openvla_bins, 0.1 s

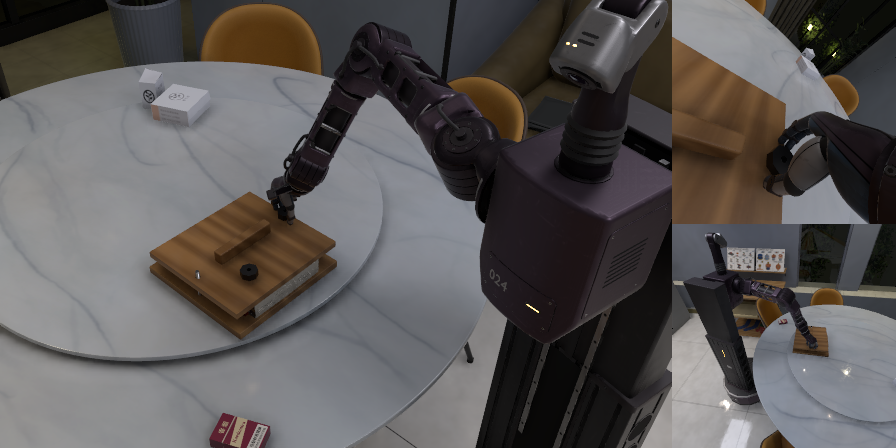R -111 -25 1501, -2 77 64, -47 -57 67, 44, tips 12 11 104, 20 68 106, 5 68 105, -8 33 54, -18 34 48. Base. Camera 1020, 2 -77 -63

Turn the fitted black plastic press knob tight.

128 128 128 128 95 101 139 128 128 128 128 128 128 128 128 128 128 128 128 128 128 128 128 128 128
